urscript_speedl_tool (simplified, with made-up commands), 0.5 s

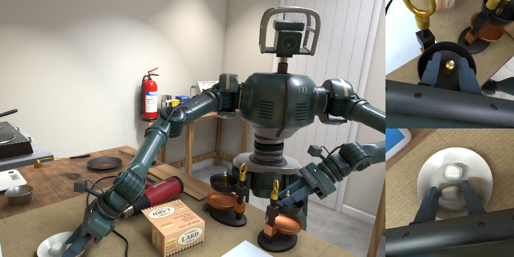R -280 470 597, -65 74 -18, -26 0 96, 39. L 273 370 705, -78 63 4, 7 3 100, 30. Base. Camera 1394, 1 25 97, 100 -5 0

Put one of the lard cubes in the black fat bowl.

right: speedl(in_tool([0.000, -0.001, -0.001, 0.00, 0.00, 0.00]), a=5)
right: rq_move(178)
left: speedl(in_tool([0.000, 0.000, 0.000, 0.00, 0.00, 0.00]), a=5)
left: rq_move(185)
set_base([0.000, 0.000, 0.000])
